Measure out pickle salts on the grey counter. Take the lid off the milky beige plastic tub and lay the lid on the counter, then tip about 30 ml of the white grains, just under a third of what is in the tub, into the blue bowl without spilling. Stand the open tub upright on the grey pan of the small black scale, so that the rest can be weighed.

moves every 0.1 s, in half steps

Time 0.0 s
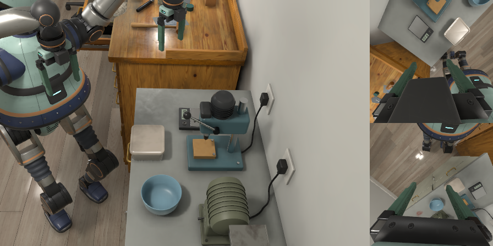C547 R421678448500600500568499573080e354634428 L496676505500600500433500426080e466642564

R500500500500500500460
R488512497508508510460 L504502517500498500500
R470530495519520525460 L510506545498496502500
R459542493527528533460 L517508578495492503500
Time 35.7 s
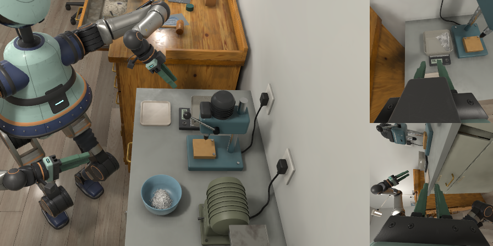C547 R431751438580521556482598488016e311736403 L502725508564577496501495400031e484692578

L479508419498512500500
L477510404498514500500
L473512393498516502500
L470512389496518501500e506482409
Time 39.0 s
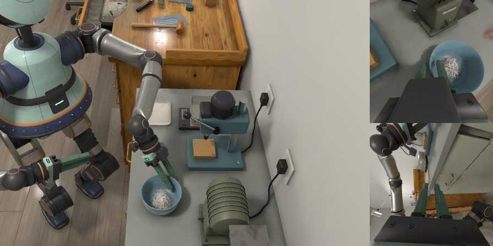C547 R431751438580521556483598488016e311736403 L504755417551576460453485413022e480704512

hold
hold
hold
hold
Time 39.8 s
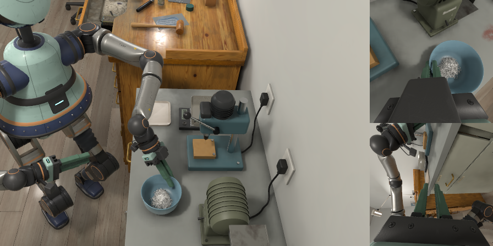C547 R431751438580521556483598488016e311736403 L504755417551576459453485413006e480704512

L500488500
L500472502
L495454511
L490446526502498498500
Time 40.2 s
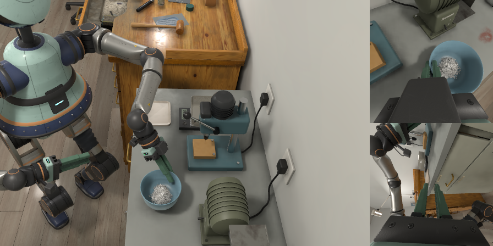C547 R431751438580521556483598488016e311736403 L504748419551576460453485413006e480701513

L479450555507500495500e513456534
L470454577512500494500
L467458593513500495500
L470460598516500493500
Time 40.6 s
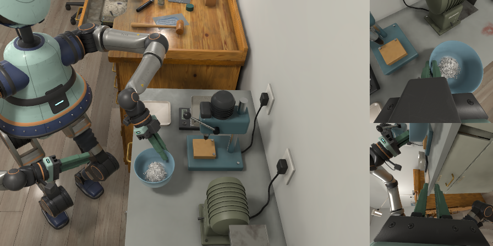C547 R431751438580521556483598488016e311736403 L497739436554577466452495412005e484693523

L479462602519504490500
L491462605522508486500
L501462605525512487500e507468569
L507464602526514485500e503468575
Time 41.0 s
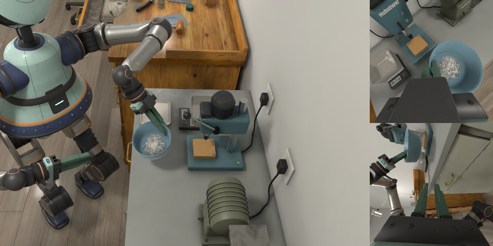C547 R431751438580521556483598488016e311736403 L496730458560576474446514417005e487686538

L516464602526514483500
L528462603529516480500
L543462592528520478500
L556464580528522476500
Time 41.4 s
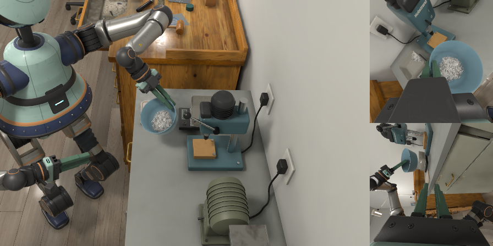C547 R431751438580521556483598488016e311736403 L503722479568570480440539430005e487683556

L563464576529522474500
L565464574527522473500e487514585
L566466568525522473500e483518584
L571468559523522472500
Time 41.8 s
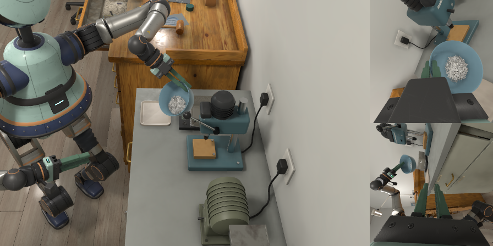C547 R431751438580521556483598488016e311736403 L517715495578559480440563451005e484687574

L579474543523522470500
L584480527522522468500
L588484520520520466500
L588486518518520465500
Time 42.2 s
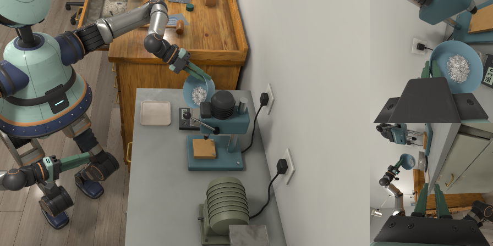C547 R431751438580521556482598488016e311736403 L536710501587542476452583471005e481694585

L583486515518520467500
L577486513517518469500
L563490510514516474500
L543492508508512483500
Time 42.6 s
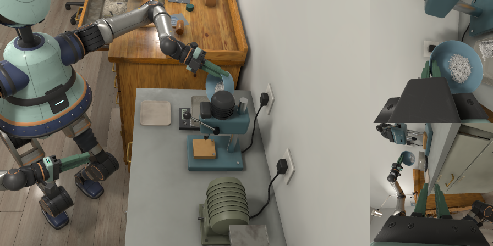C547 R431751438580521556482598488016e311736403 L551708504591527469467594487005e479700591

L524496503504506491500
hold
hold
hold
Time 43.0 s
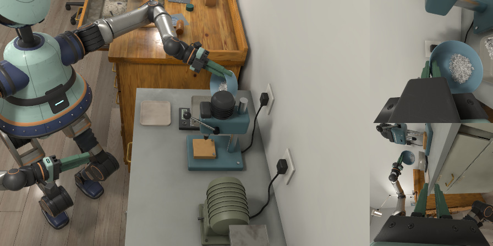C547 R431751438580521556482598488016e311736403 L553708504591525467470595488005e478701592

hold
hold
hold
hold
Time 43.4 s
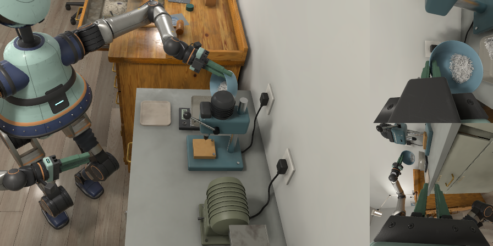C547 R431751438580521556482598488016e311736403 L553708504591525467469594488005e478701592

hold
hold
hold
hold
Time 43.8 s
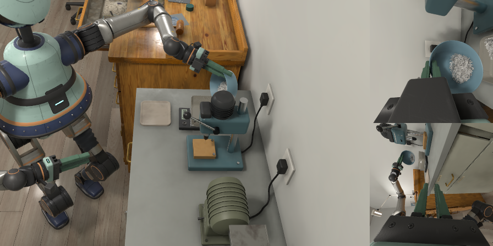C547 R431751438580521556482598488016e311736403 L553708504591525467469594488005e478701592

L491500496504500493500
L481500492506500485500
L477502491506500483500
L481504494508500483500
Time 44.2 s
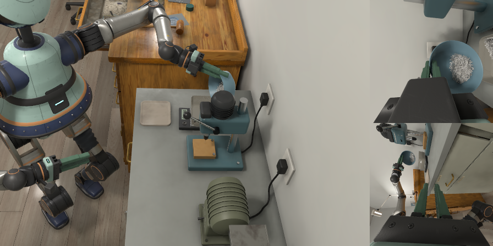C547 R431751438580521556482598488016e311736403 L549708503593517468479597492005e479701591

L481504494508500483500
L483504492506502483500
L489502495
hold
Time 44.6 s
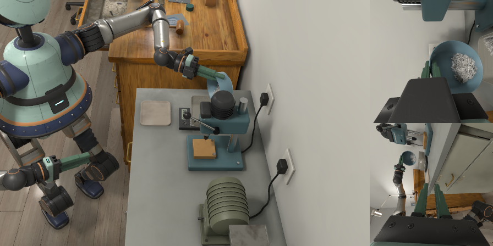C547 R431751438580521556482598488016e311736403 L546709501594510468488599496005e479702591

hold
hold
hold
L498500500501500496500
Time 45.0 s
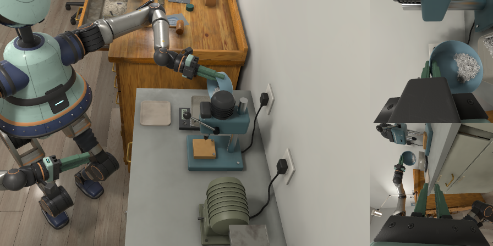C547 R431751438580521556483598488016e311736403 L546708501594510468488599496005e479702591

L497500497503500495500
hold
L498500500
hold
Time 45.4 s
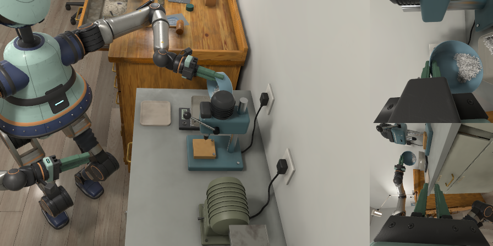C547 R431751438580521556482598488016e311736403 L546709501595508468490599497005e479702591

hold
hold
hold
L498500500500500498500
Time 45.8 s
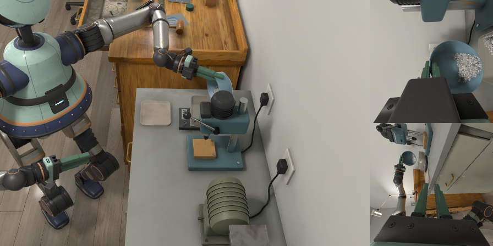C547 R431751438580521556482598488016e311736403 L545709501595508468490600497005e479702591

L496502499501500496500
L497502497
hold
hold
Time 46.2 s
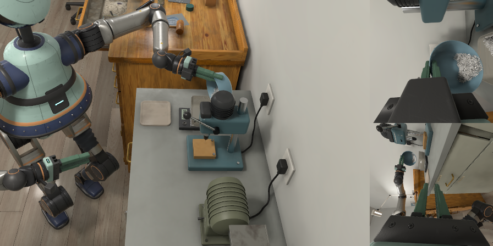C547 R431751438580521556482598488016e311736403 L545709501595507468492600497005e479702591

hold
hold
L498500500501500496500e500494498
L494500499
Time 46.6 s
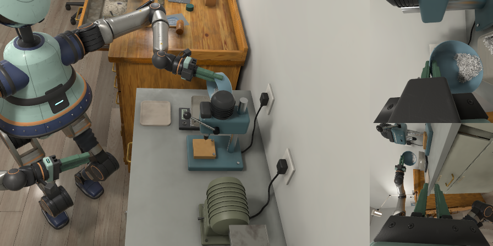C547 R431751438580521556482598488016e311735403 L545709501595506468493600498005e479702591

L496500499501500496500
hold
hold
hold
L496498499500500498500
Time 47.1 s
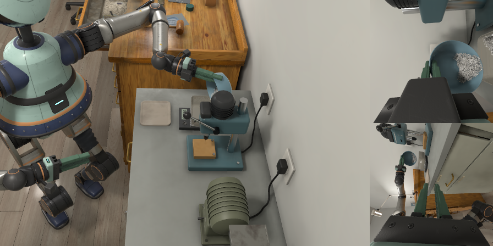C547 R431751438580521556482598488016e311735403 L544709501595505469494600498005e479702590

L494500499503500497500
hold
L498502500500500498500
L500500500
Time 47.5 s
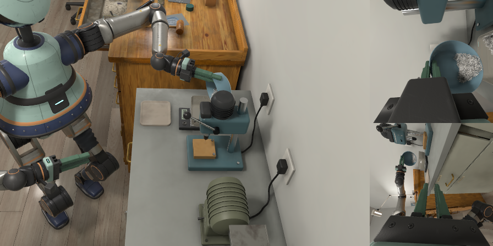C547 R431751438580521556483598488016e311735403 L544709501595504469496600499005e479702590

hold
hold
L498500498500500498500
L497502497501500496500
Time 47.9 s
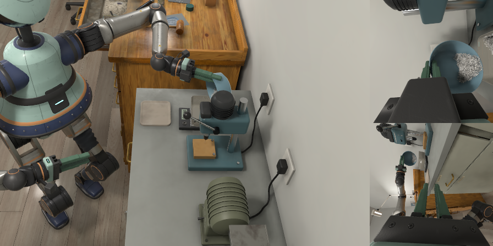C547 R431751438580521556483598488016e311735403 L543709500595502469497600499005e480702590

L496502499
hold
hold
hold
L496500499501500496500
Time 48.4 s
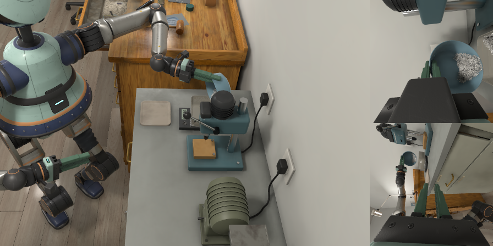C547 R431751438580521556482598488016e311735403 L543709500595501469498600499005e480702590

L495500497
L497502497502500498500
hold
hold
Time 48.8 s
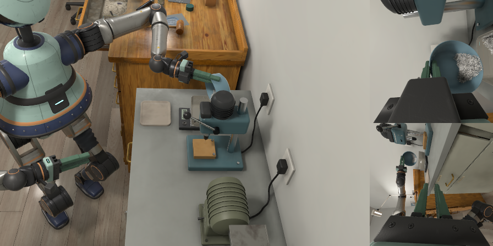C547 R431751438580521556482598488016e311735403 L542710500595501469500600501005e480702589

L498498500501500496500
L496498499501500494500
hold
hold
hold
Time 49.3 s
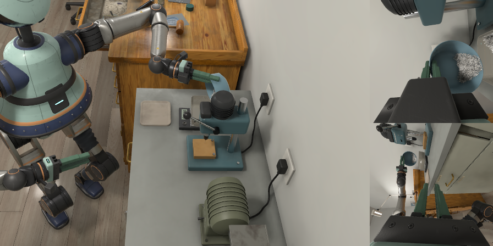C547 R431751438580521556482598488016e311735403 L542710500595498469502600501005e480702589

L498500500500500498500
L495500497501500496500
hold
hold
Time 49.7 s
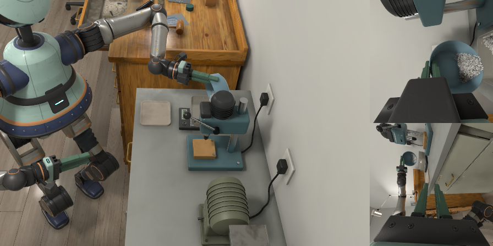C547 R431751438580521556482598488016e311735403 L541710499595497469504600502005e480702589

hold
hold
L500498502500500498500
L498498500503500497500
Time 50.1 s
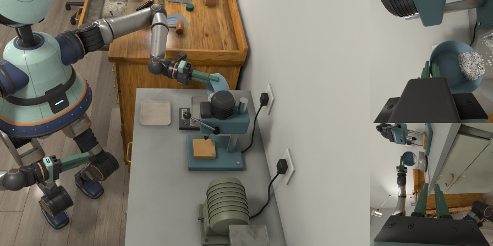C547 R431751438580521556482598488016e311735403 L541710500595496469504600502005e480702589

L496500499503500497500
hold
L498500500
hold
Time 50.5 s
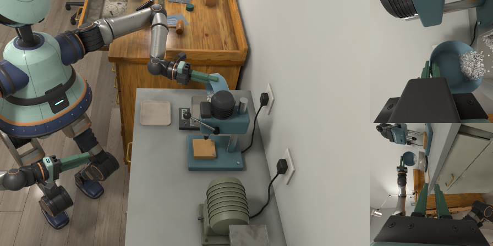C547 R431751438580521556482598488016e311735403 L541710499595496469506600503005e480702589

hold
hold
hold
L519496506494500515500
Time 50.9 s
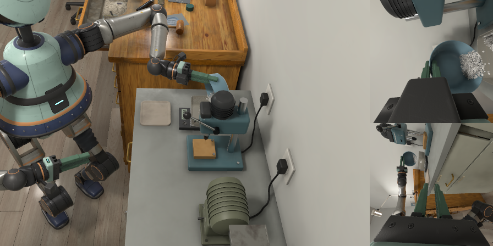C547 R431751438580521556482598488016e311735403 L541710499595497468504600503005e480702589

L536492514487500532500
L539490517486500536500
L536490514487498532500
L526492510490498524500
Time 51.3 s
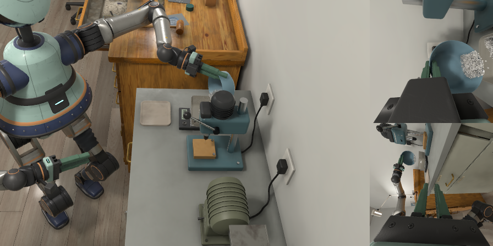C547 R431751438580521556483598488016e311735403 L549708502594516469481598493005e479701591

L515496506494500515500
L507498504496500507500
hold
hold
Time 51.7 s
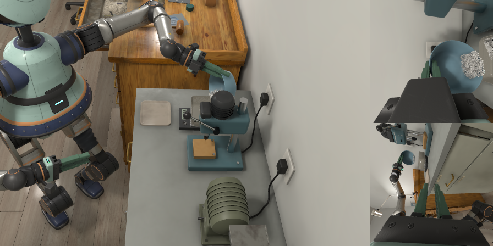C547 R431751438580521556482598488016e311735403 L551707503592522468474596490005e478701592

hold
hold
hold
L513502507492498519500
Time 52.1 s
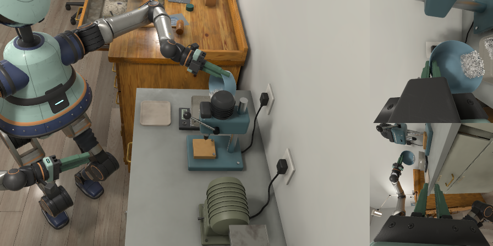C547 R431751438580521556482598488016e311735403 L551707503592522468474596490005e478701592

L525506516483494539500
L529506519481492547500
L525506516480492545500e502480490
L515512514478490542500
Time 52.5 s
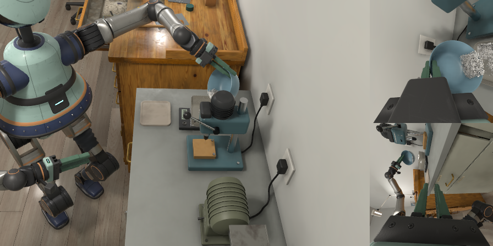C547 R431751438580521556482598488016e311736403 L557709507582547467444578473005e479698590

L507518514478488542500
L501524515478486542500
L497528514479484540500
L486528509477484540500
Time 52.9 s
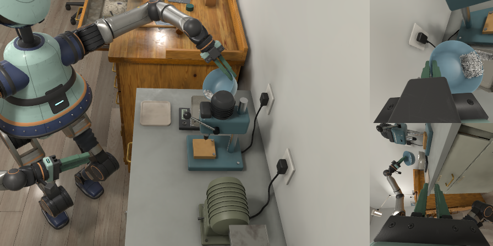C547 R431751438580521556483598488016e311736403 L556715510567566465427551455005e480696589

L468530505475482539500
L435532497476480535500
L405534486476478532500
L389534481476476532500
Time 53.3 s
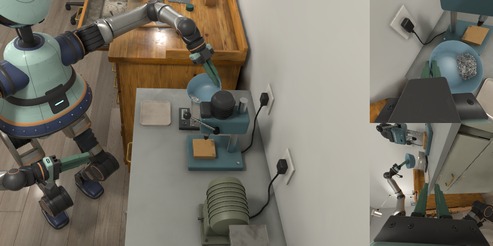C547 R431751438580521556483598488016e311736403 L541722508555574461426522436005e478699592

L389532475477478530500
L395532458480480524500
L405528439484484517500e508482483
L408526426489486512500
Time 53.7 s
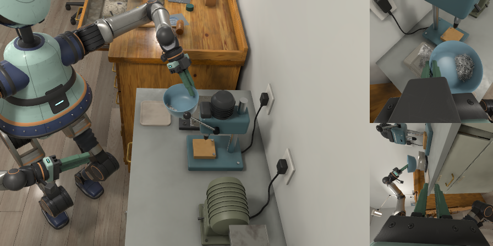C547 R431751438580521556482598488016e311736403 L521728500549577458433502426005e477699593

L415522423490486510500
L420526420490486510500
L423524417490486508500
L437524408490486506500
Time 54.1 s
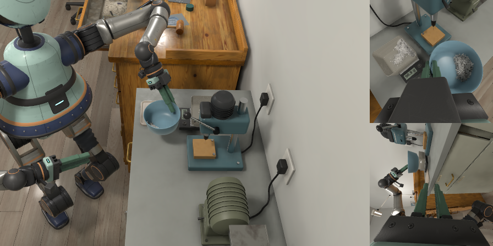C547 R431751438580521556482598488016e311736403 L501734480549577458443492418005e484691578

L458524398492488506500e524466386
L478524390493490505500e515472380
L489522387493490503500e507484379
L495522386495492503500e498496381
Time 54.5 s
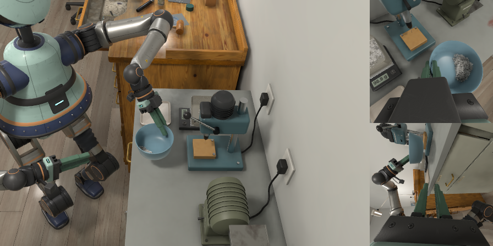C547 R431751438580521556482598488016e311736403 L497739456550576459450487414005e488686551

L499522387495494503500e489504385
L509520387496494501500
L523520390
L530518396
